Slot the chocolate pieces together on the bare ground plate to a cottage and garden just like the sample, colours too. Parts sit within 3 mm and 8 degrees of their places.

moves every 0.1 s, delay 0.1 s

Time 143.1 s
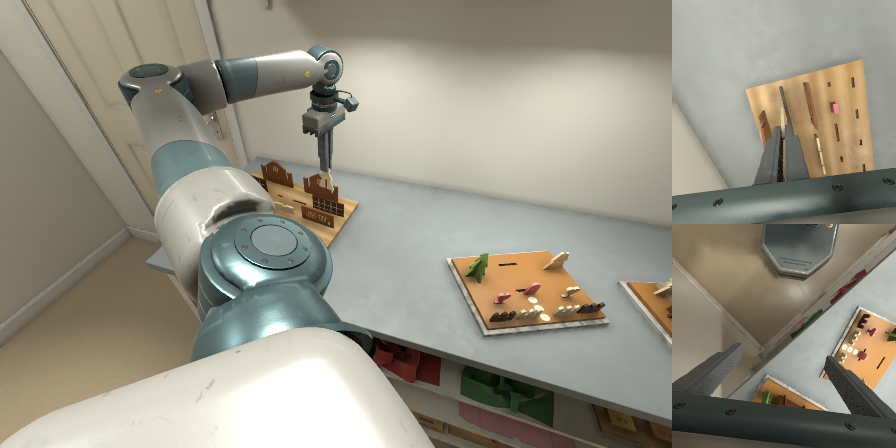C542 R628579274500600500464500593128e627527190 L493608425499600501446500416005e421542376 E569543

L565496471500511499500
L565496471500512500500
L564497471500512500500
L565497471500512500500
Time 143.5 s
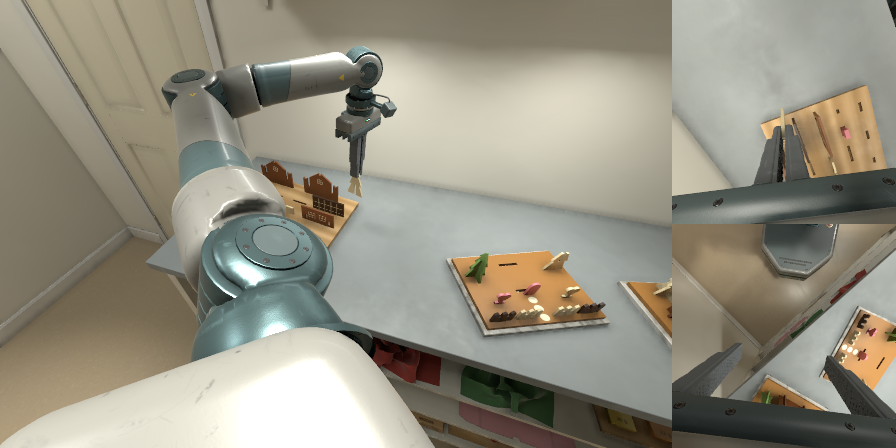C542 R628579274500600500464500593128e627527190 L515607416500600501436500423005e433546384 E569543

L565497471500513499500
L565496471500513499500
L565496471500513499500
L565496471500513500500
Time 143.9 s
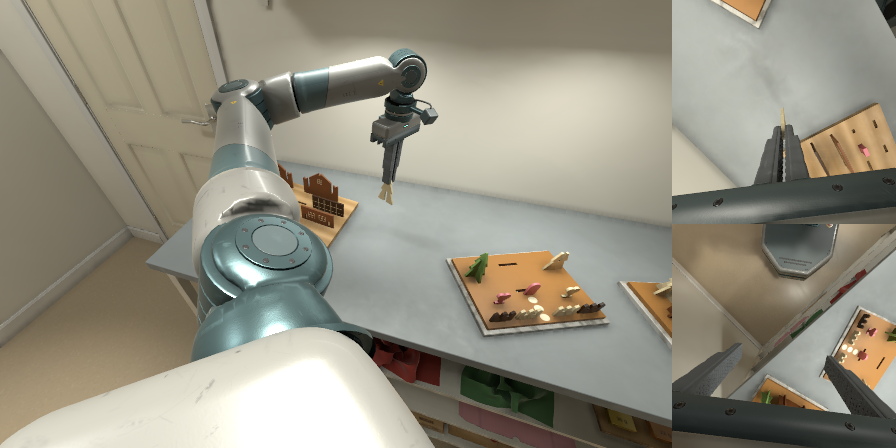C542 R628579274500600500464500593128e627527190 L536606407500600500425500434005e451552391 E569543

L564497472500514500500e567515510
L565497472500514500500e568510507
L565496471500514500500e568508503
L565496471501513499500e571510499
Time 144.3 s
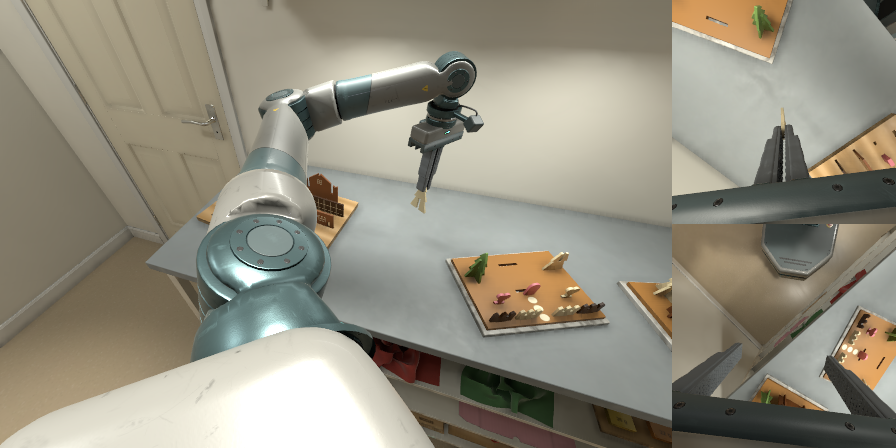C542 R628579273500600500464500593128e626527190 L557606398500600500416500446005e472557394 E569543

L564495471501513499500e569507496
L564497471500513499500e570506492
L564497471500513500500e569498489
L565496471500513500500e567493486
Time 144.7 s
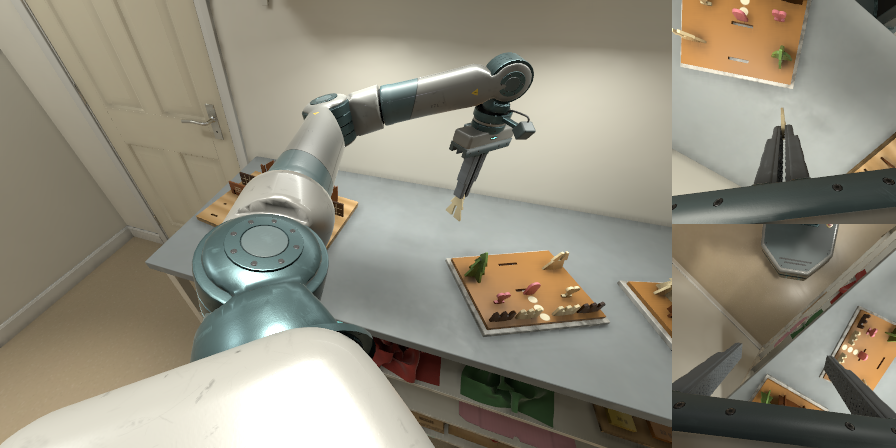C542 R628579274500600500464500593128e626527190 L579605389500600500409500459005e494560394 E569543

L565496471500512499500e566488483
L565496471501512499500e564486480
L565496471501511499500e564487476
L564496471501511499500
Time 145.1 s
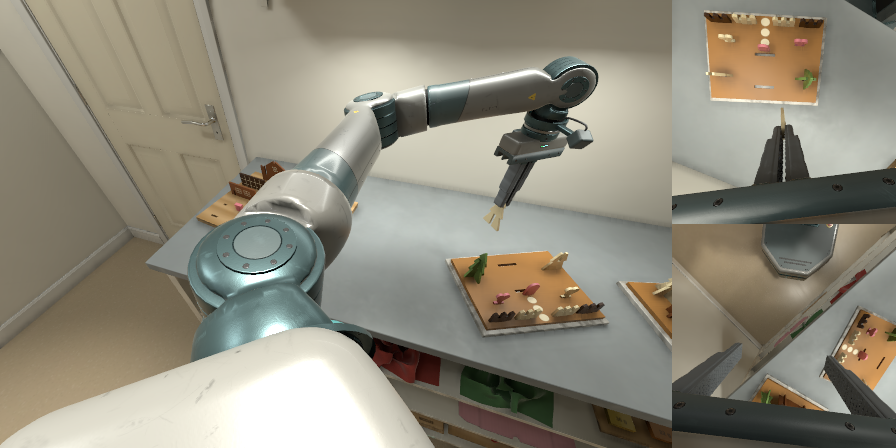C542 R628579274500600500464500593128e626527190 L600604380499600500404499472005e515557389 E569543

L564495472500510499500
L564497472500509499500
L565499472501508499500
L560503473501507499500
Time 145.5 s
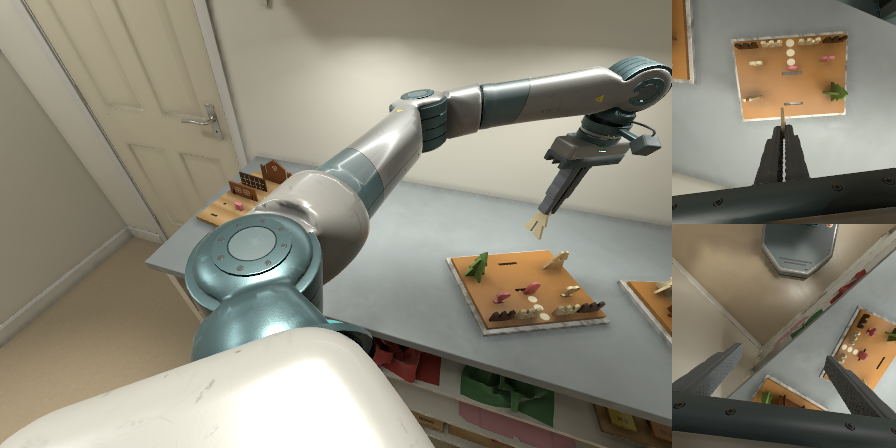C542 R627578274500600500464500593128e626527190 L621603372499600499401499483005e536553379 E569543

L551509476501506499500
L536513483
L520516490
L508514496
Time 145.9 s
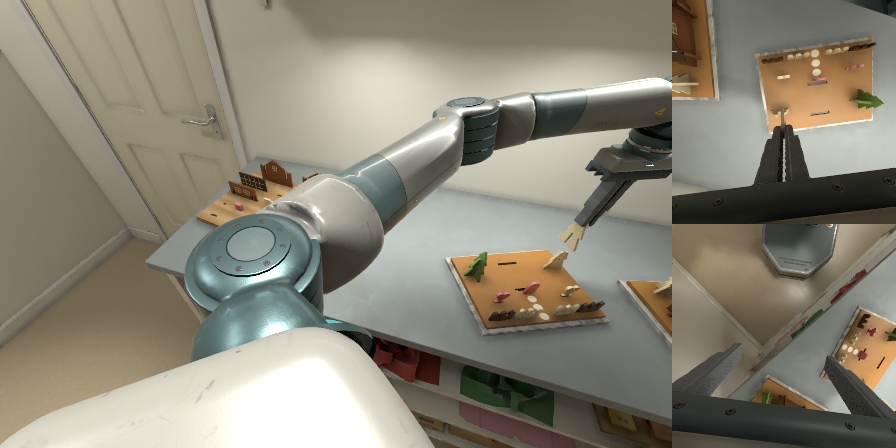C542 R627578274500600500464500593128e625527190 L637606365499600500401499489005e552552367 E569543

hold
hold
hold
hold
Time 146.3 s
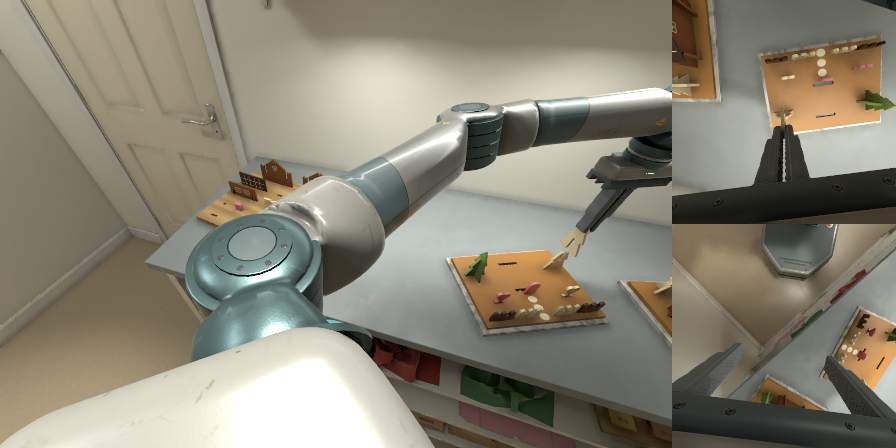C542 R627578274500600500464500593128e626527190 L639609364500600500401500490005e554554365 E569543

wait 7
L499498498
hold
hold
L499499499
L499501499500501500500
L499503499
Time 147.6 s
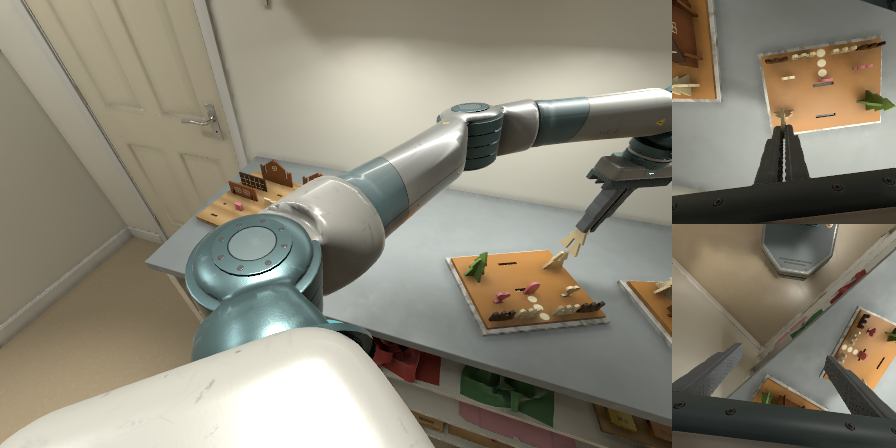C542 R627578274500600500464500593128e626527190 L639609364500600500401500490005e554554365 E569543

L499505498
L499505498
L499506499
L499506499
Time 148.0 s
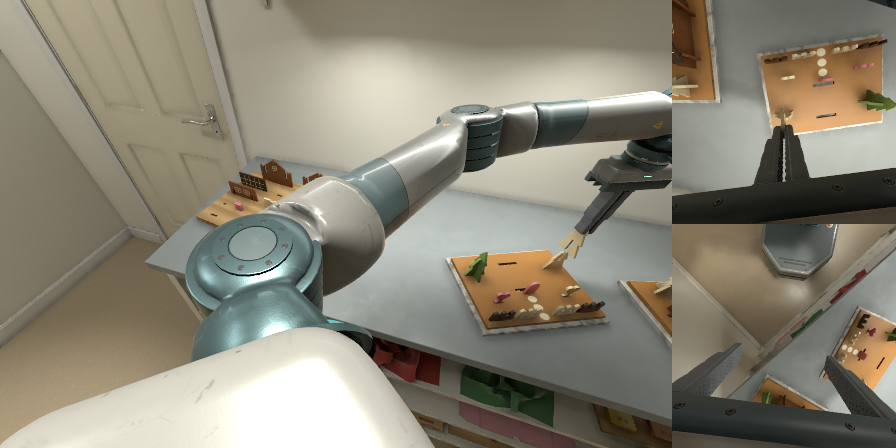C542 R627578274500600500464500593128e626527190 L639611364500600500400500490005e554555365 E569543

L498506499
L498506499
L499506499
L499506499
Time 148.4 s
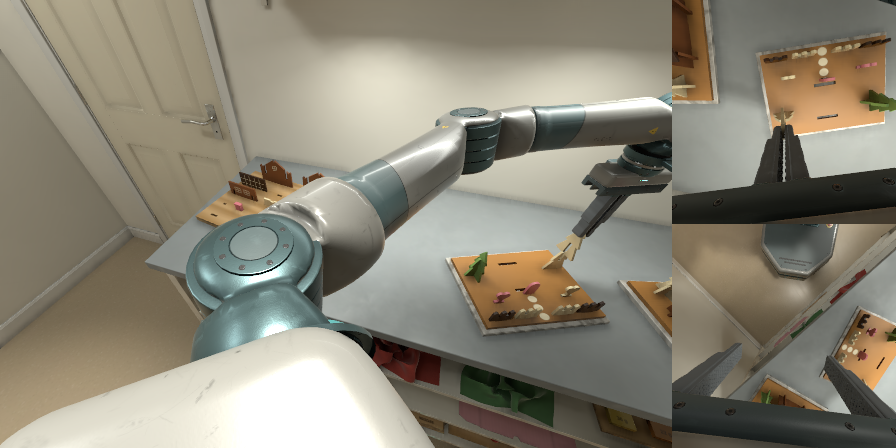C542 R627578274500600500464500593128e626527190 L639613364500600500400500490005e554556366 E569543

L499506498
L499506498
L499506499
L499506499
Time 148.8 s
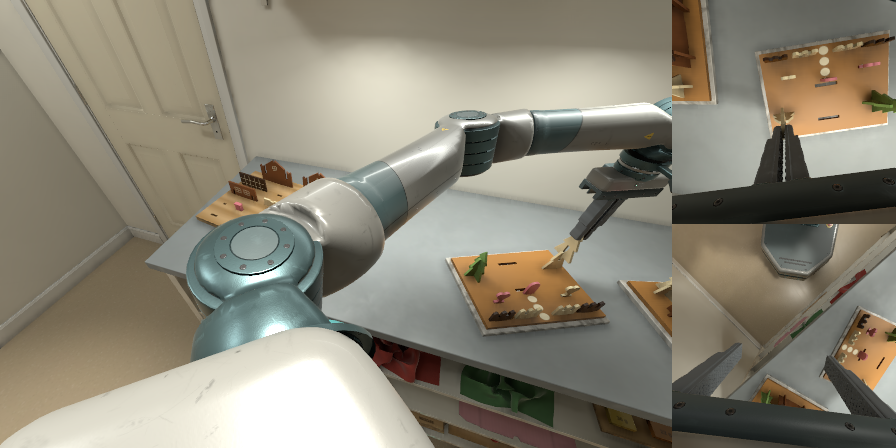C542 R627578274500600500464500593128e626527190 L639616364500600500400500490005e554557366 E569543

L499507499
L499507498
L499506498
L499506498
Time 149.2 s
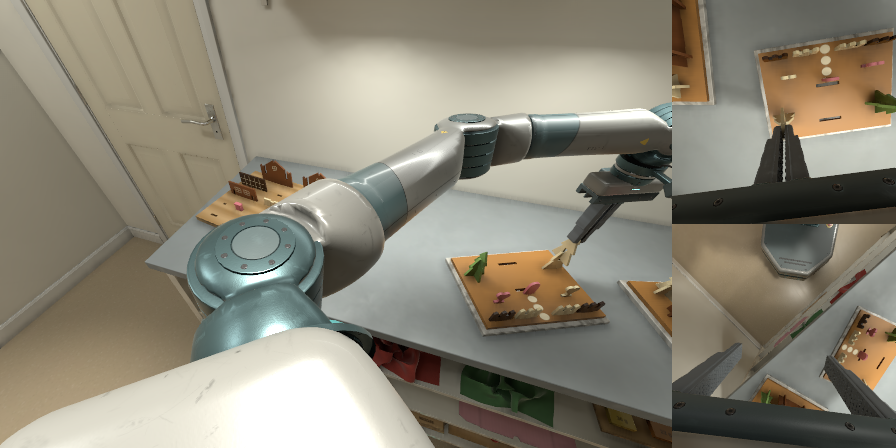C542 R627578274500600500464500593128e626527190 L639618364500600500400500490005e554559366 E569543

L498506499
L498506499
L499506499
L499506499
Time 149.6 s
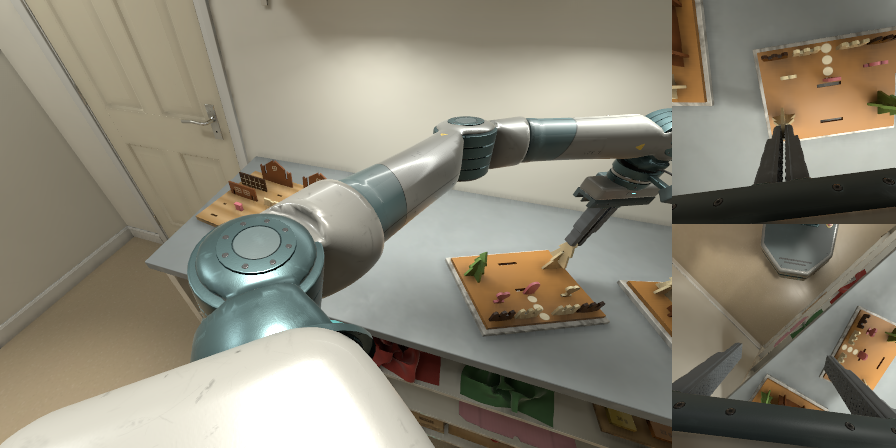C542 R627578274500600500464500593128e626527190 L639621364500600500400500490005e553560366 E569543

L499506499
L499506499
L499506499
L499506499
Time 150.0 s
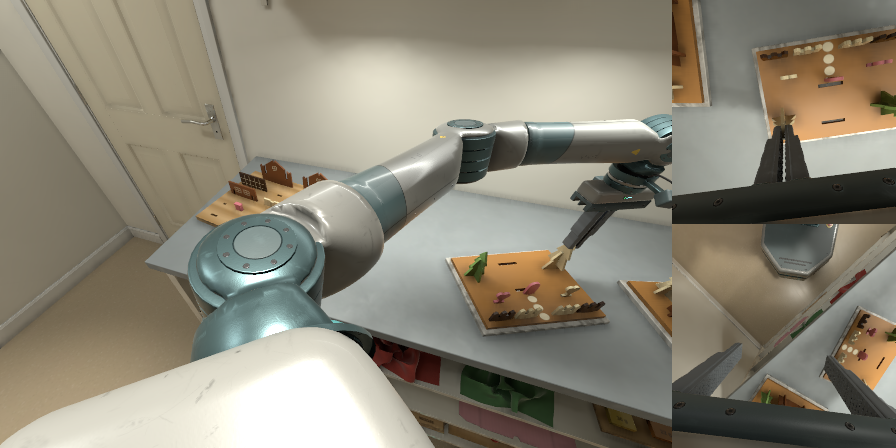C542 R627578274500600500464500593128e626527190 L639623364500600500400500490005e553561366 E569543

L499506498
L499506498
L499506498
L499507499
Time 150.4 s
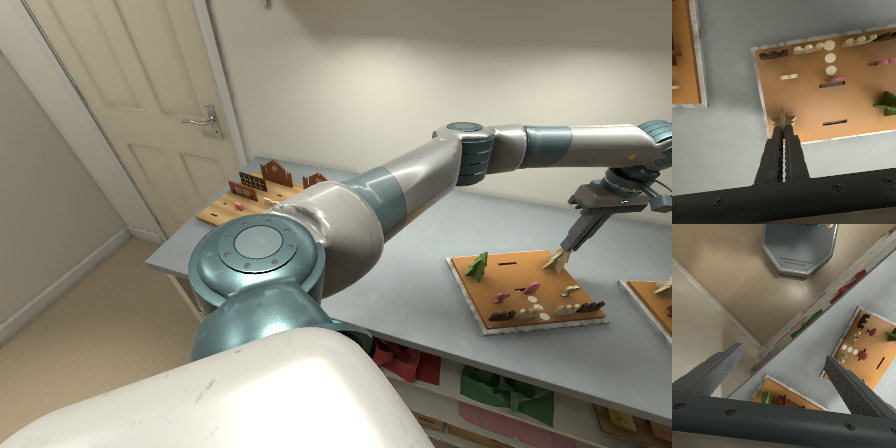C542 R627578274500600500464500593128e626527190 L639626364500600500400500490005e553563366 E569543

L499506499
hold
hold
hold
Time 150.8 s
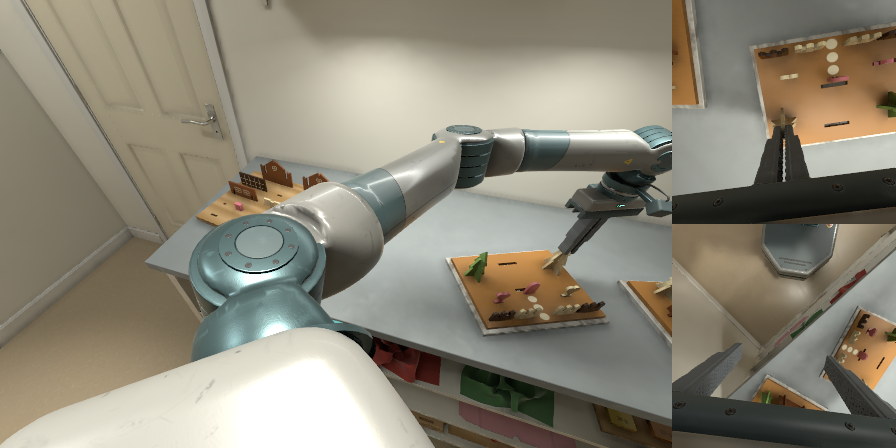C542 R627578274500600500464500593128e626527190 L639628364500600500400500490005e553564365 E569543

L499499499500500500513
hold
hold
hold
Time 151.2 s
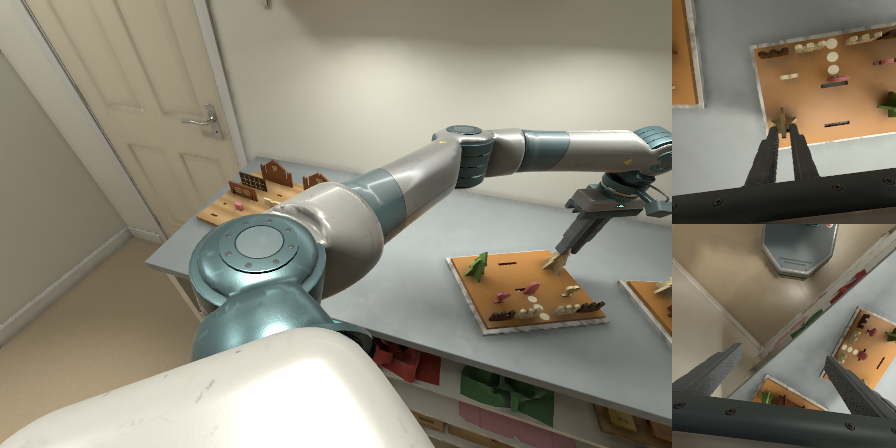C542 R627578274500600500464500593128e626527190 L639628364500600500400500490018e553564365 E569543

L499495498
L499485498
L494475501
L484467506501499500500
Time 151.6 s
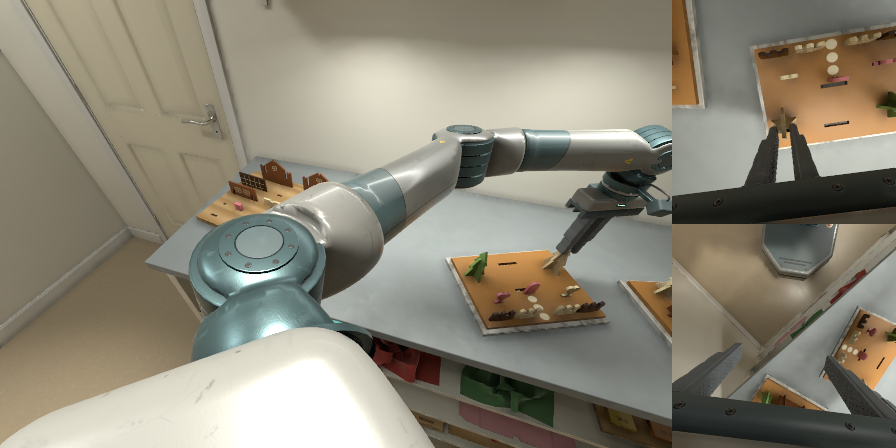C542 R627578274500600500464500593128e626527190 L639627364500600500400500490018e553563365 E569543

L470467513501497500500
L455474521500496500500
L443484527500494500500
L437492531499494500500
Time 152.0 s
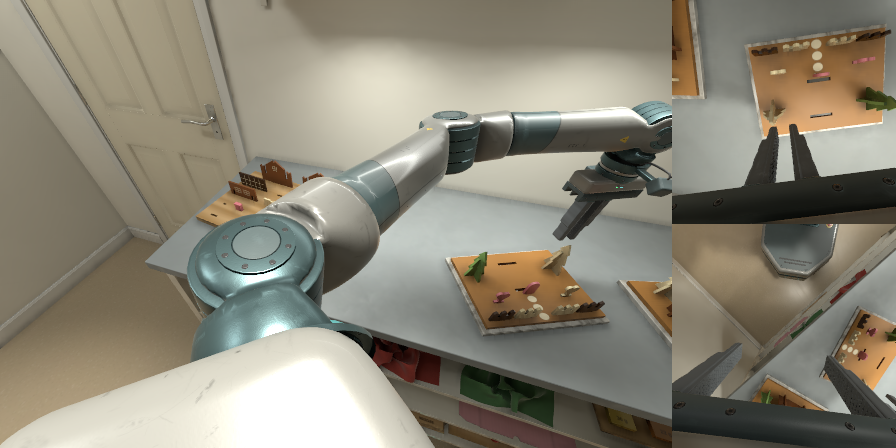C542 R627578274500600500464500593128e626527190 L631617368500600501401500488018e546559372 E569543

L435496531499493500500
L434497531499492501500
L434497531500491501500
L434497531500491501500
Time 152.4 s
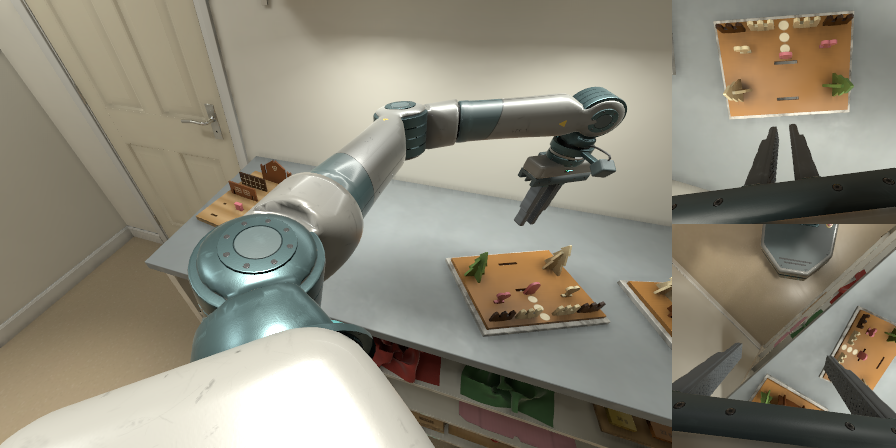C542 R627578274500600500464500593128e626527190 L611616378501600500402501480018e526560384 E569543

L434497531500491501500
L434498531500490501500
L435498531500489500500
L435497531500489500500
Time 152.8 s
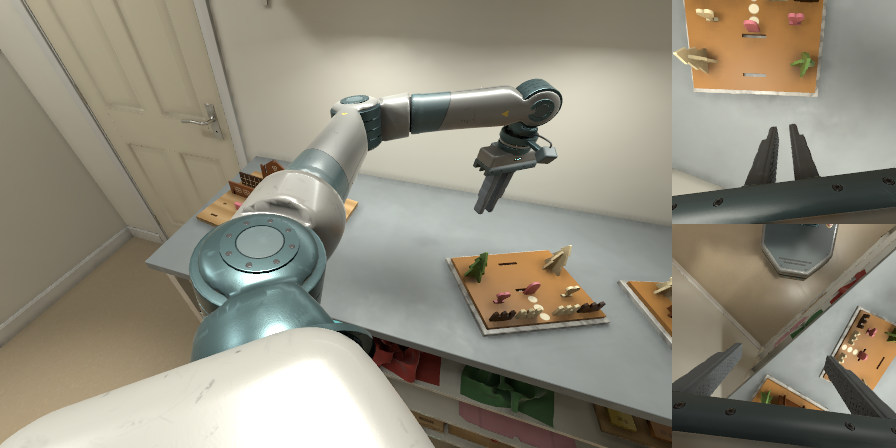C542 R628578274500600500464500593128e626527190 L590615389500600501405500470018e505559392 E569543

L435497531500489500500
L435497531499489501500
L435497531499489501500
L435497531500489501500
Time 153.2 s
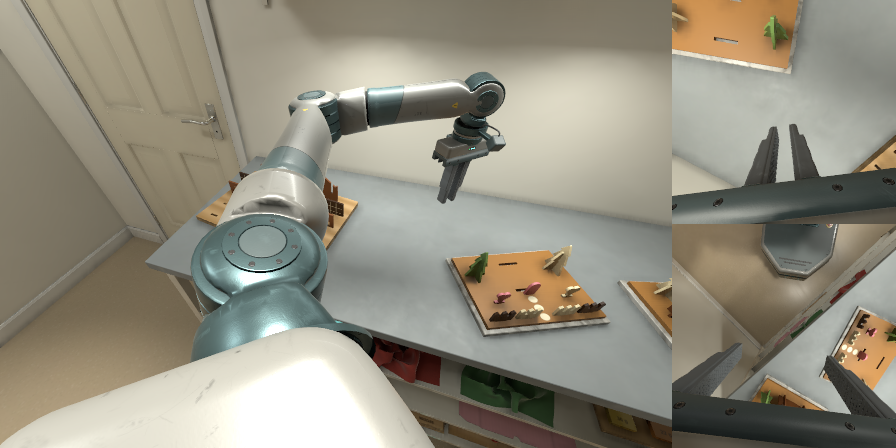C542 R628578274500600500464500593128e626527190 L569615400501600501409501458018e484558395 E569543

L435498531500488501500
L435497531500488500500
L435497531500488500500
L434497531500488500500
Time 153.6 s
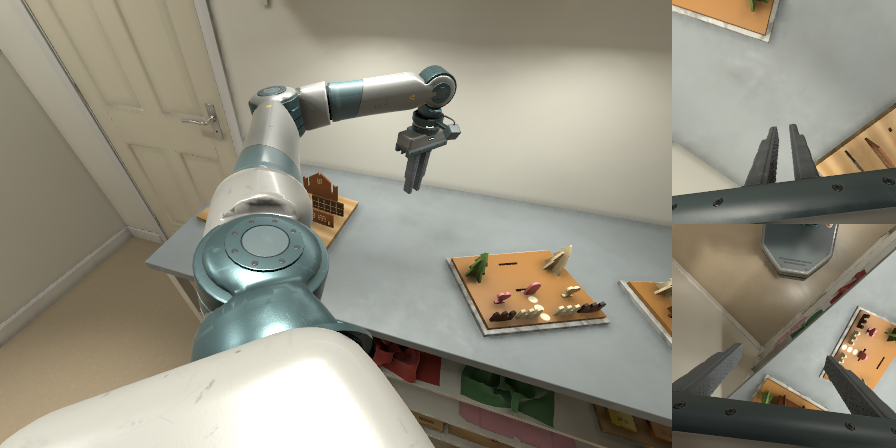C542 R628578273500600500464500593128e626527190 L548614410500600500415500447018e465556394 E569543

L434497531500488500500
L435497531500488500500
L435497531500488501500
L435497531501488501500
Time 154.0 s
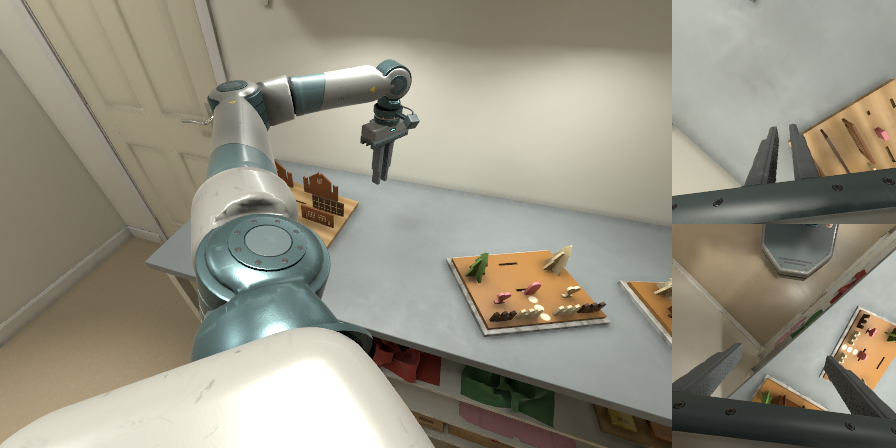C542 R628578273500600500464500593128e627527190 L527614421500600500423500436018e447552390 E569543

L435497531501489501500
L435497531501489500500e468493486
L435497531500489500500e473496487
L434497531500489500500
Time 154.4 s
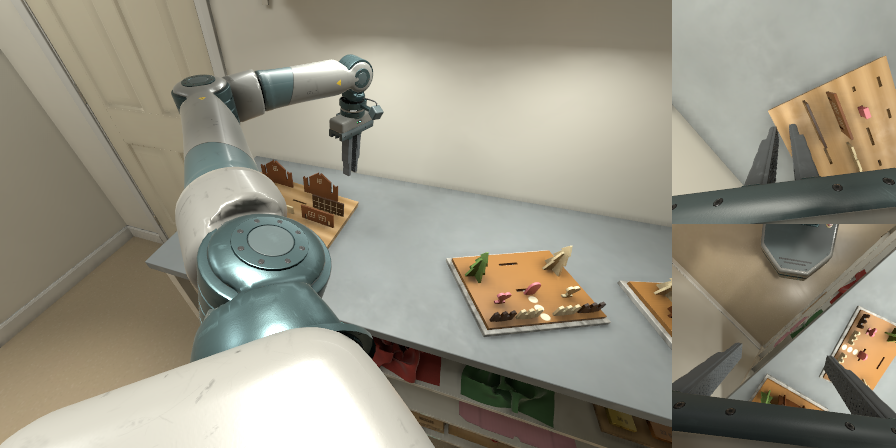C542 R628578273500600500464500593128e627527190 L506613432500600500432500426018e434549384 E569543

L434498531500490500500
L435497531501491500500
L435497531501491501500
L435497531501491501500
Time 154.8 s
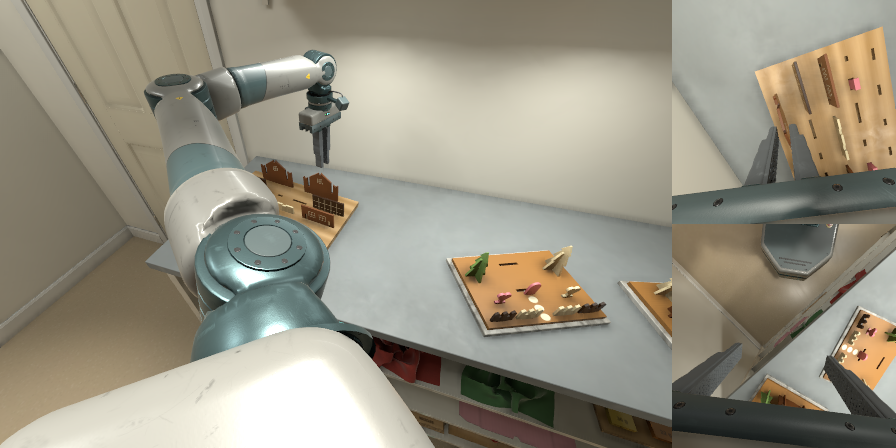C542 R628578273500600500464500593128e627527189 L485613442500600500441500419018e426547380 E569543

L435497531500492501500e496501498
L435498532501492500500e497503498
L437500531501493500500
L442503528501494501500
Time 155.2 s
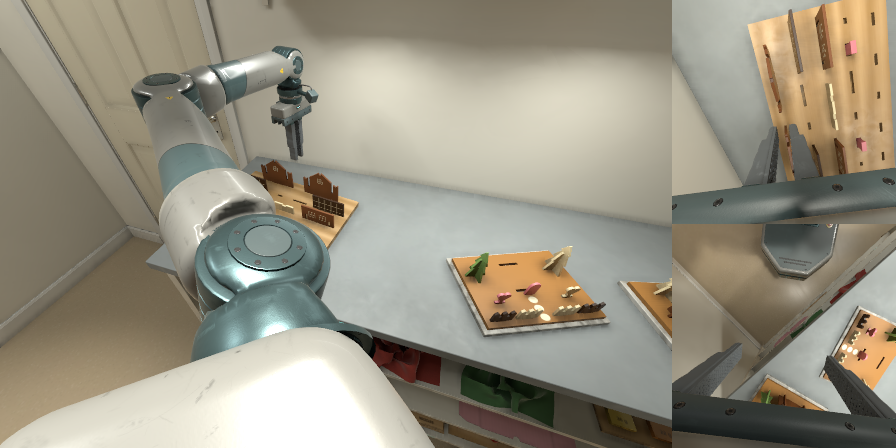C542 R628579273500600500464500593128e627527190 L463613453500600499450500414018e423547378 E569543

L451506523501495501500
L465510516
L477511510
L488508504
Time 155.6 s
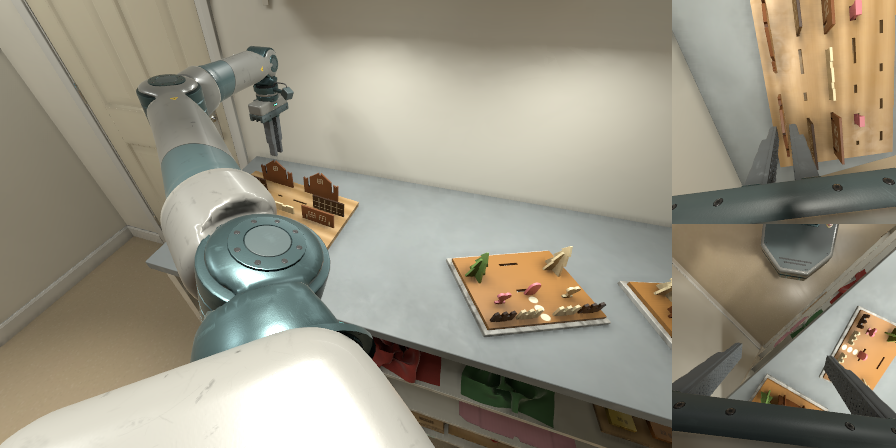C542 R628578273500600500464500593128e627527189 L447615461500600500455500411018e425547379 E569543

hold
hold
hold
hold
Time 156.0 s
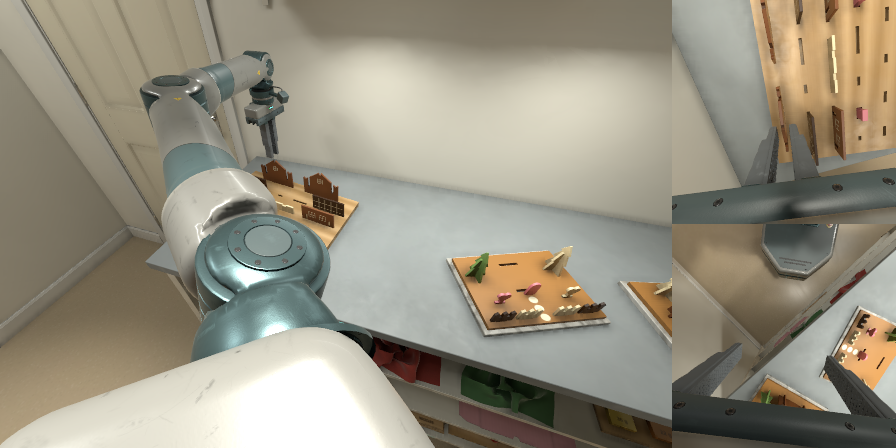C542 R628578273500600500464500593128e627527189 L444617463500600500455500411018e425547379 E569543

L499499499
L499502499
L500510499
L501519500
L501527500
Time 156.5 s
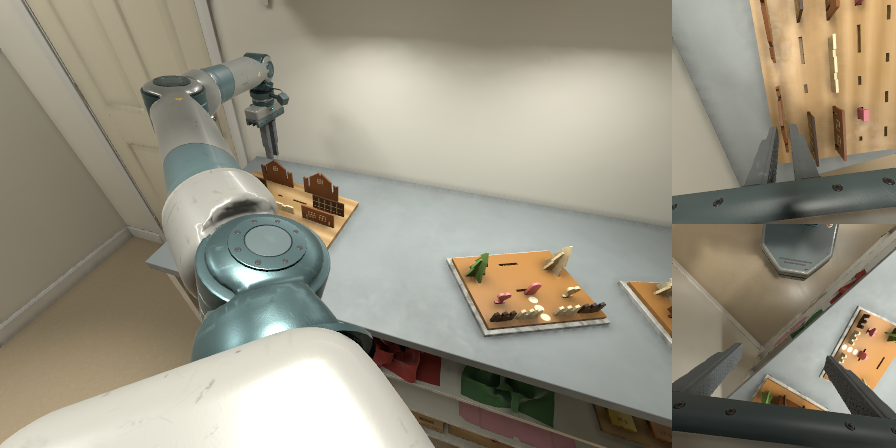C542 R628578273500600500464500593128e627527189 L444619463499600500455500411018e425548379 E569543

L501530499
L500526499
L500518498
L499509499
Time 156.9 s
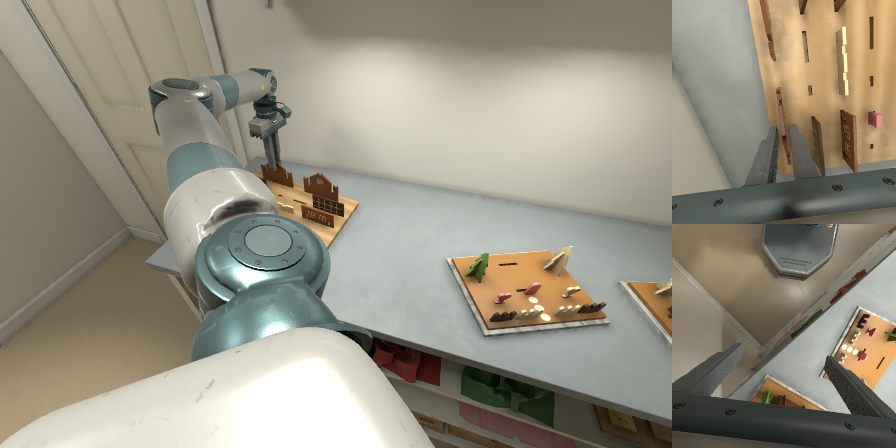C542 R628578273500600500464500593128e627527189 L444629463499600500455500411018e427549380 E569543

L499503498
hold
hold
L499498499500500499482
hold
